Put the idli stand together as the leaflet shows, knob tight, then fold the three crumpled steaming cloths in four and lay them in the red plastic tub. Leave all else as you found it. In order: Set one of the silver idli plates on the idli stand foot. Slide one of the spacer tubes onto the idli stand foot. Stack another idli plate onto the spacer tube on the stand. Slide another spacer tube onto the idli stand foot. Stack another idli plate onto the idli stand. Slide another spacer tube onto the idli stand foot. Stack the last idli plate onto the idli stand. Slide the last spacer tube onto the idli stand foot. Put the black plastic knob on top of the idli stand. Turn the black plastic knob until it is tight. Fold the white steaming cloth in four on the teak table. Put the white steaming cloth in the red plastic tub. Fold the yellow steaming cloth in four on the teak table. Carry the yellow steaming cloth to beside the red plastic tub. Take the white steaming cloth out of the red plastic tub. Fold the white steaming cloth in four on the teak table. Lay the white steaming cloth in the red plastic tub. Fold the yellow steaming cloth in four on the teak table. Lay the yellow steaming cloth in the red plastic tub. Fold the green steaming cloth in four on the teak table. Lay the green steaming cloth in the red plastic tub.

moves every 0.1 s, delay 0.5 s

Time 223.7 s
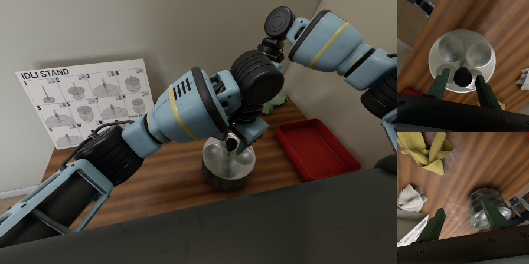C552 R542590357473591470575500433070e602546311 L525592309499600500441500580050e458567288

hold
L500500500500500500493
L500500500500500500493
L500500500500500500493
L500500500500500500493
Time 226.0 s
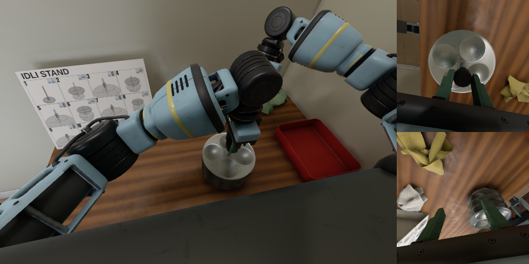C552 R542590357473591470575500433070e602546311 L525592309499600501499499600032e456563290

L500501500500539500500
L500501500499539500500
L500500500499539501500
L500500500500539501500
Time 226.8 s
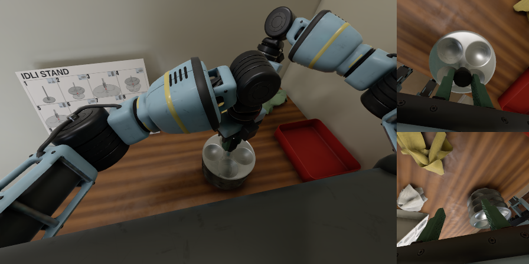C552 R542590357473591470575500433070e602546311 L525592310500600501593499538032e453557292

L500500500499539501500
L500500500500539500500
L500500500500540500500
L500500500500531500500
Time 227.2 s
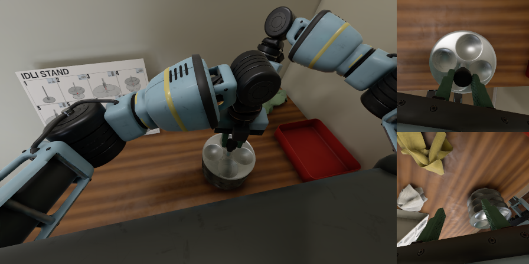C552 R542590357473591470575500433070e602546311 L525592310501600501598499479032e452555292

L500500500500514500500
hold
hold
L500500500500500500518
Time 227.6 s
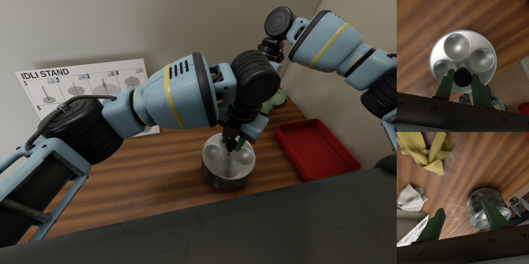C552 R542590357473591470575500433070e602546311 L525592310501600500568499427032e451552293

hold
hold
hold
hold
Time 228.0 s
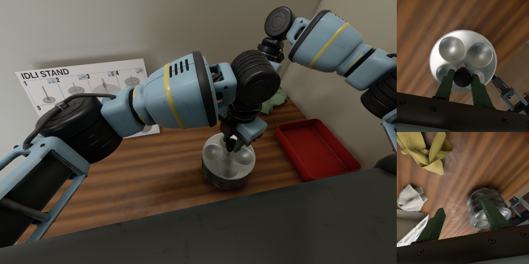C552 R542590357473591470575500433070e602546311 L525592309501600500559499419032e451552293

L500500500500489500500
L500500500500469500500
L500500500500456500500
L500500500500451499500
L500500500501450500500
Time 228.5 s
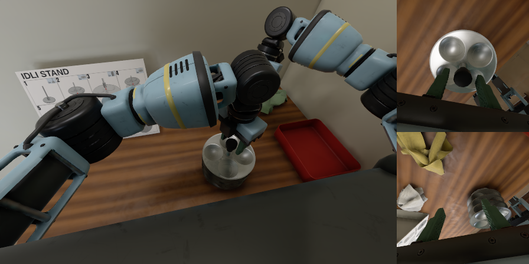C552 R542590357473591470575500433070e602546311 L525592309501600500559499419050e451552293

L500500500501452500500
L500501499500451500500
L499501499500451500500
L500500500500452500500
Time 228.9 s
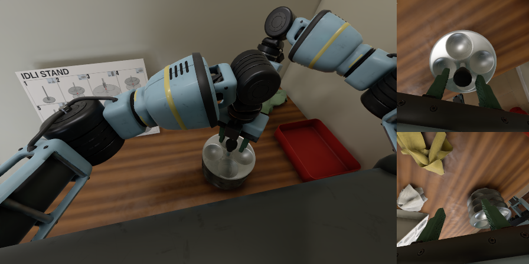C552 R542590357473591470575500433070e602546311 L525592310501600500594499466050e452555292

L500500500500452500500
L500500500501451499500
L500500500501451500500
L500500500500451500500
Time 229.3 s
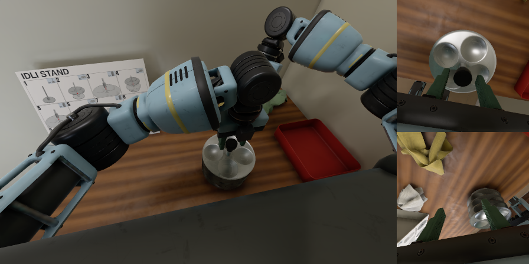C552 R542590357473591470575500433070e602546311 L525592309500600501592500539050e453558291

L500500500500451500500
L500500501500452500500
L500500500501451500500
L500500500501452500500
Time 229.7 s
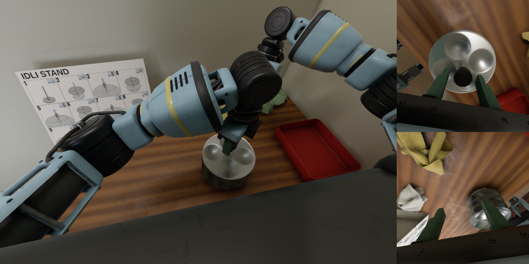C552 R542590357473591470575500433070e602546311 L525592309500600501542499591050e455562290

L500500500500467499500
L499500500500486500500
L499500500500497500500
L500500500
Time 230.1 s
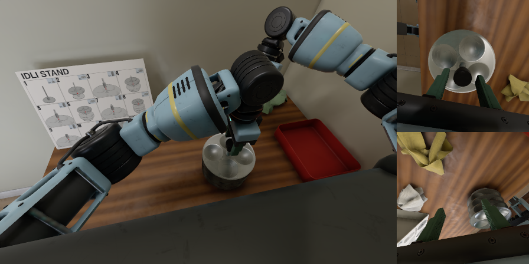C552 R542590357473591470575500433070e602546311 L525592310499600501468499595050e458567288

hold
hold
L500500500500500500493
hold
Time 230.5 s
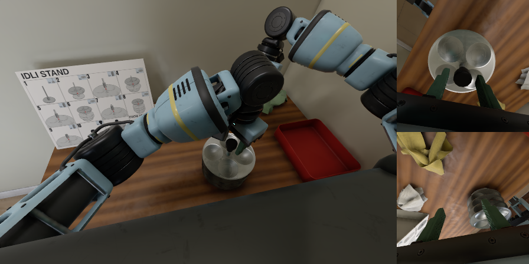C552 R542590357473591470575500433070e602546311 L525592310499600501441499581050e458567288

hold
L500500500500500500493
hold
L500500500500500500493
hold
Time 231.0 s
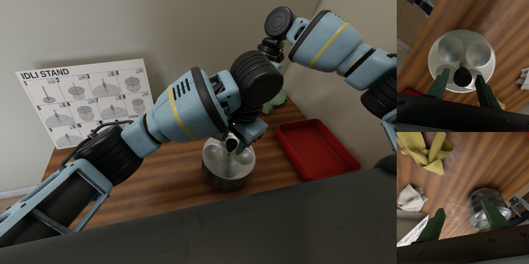C552 R542590357473591470575500433070e602546311 L525592309499600500441499581043e458567288

L500500500500500500493
hold
hold
hold
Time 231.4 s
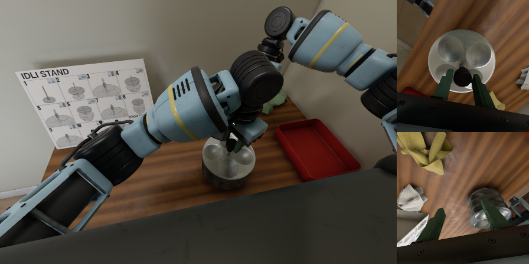C552 R542590357473591470575500433070e602546311 L525592309499600500441499581033e458567288

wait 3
L500500500500505500500
L500500500500520500500
L500500500500533500500
L500500500500539501500
L500500500500539501500
L500500500500539500500
L500500500500539500500
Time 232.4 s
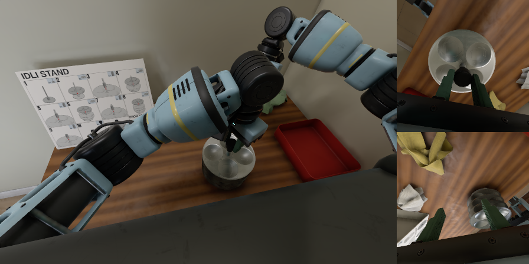C552 R542590357473591470575500433070e602546311 L525592309499600501447499585032e457566288

L500500500500539501500
L500500500500540501500
L500500500499539500500
L500500500499538500500
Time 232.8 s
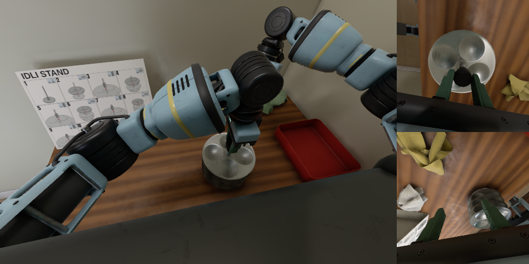C552 R542590357473591470575500433070e602546311 L525592309499600501502499600032e455563290

L500500500499539501500
L500500500500539501500
L500500500500539501500
L500500500500539501500
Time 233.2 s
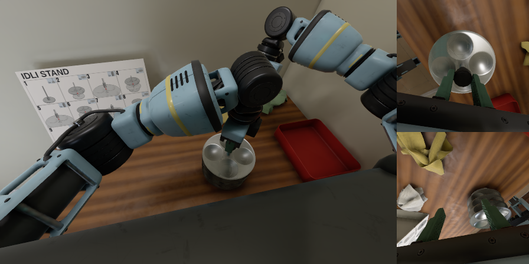C552 R542590357473591470575500433070e602546311 L525592310500600502558499581032e453559291

L500500500500539501500
L500500500499539501500
L500500500499539501500
L500500500500539501500
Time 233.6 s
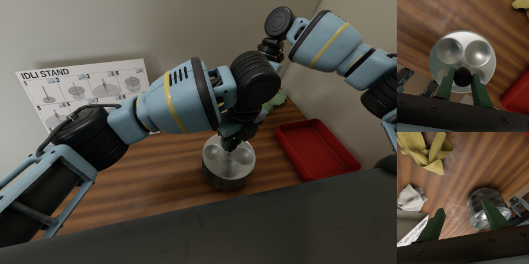C552 R542590357473591470575500433070e602546311 L525592309501600501594499534032e452557292

L499500500500539500500
L499500500500539500500
L500500500500534501500
L500500500500519500500
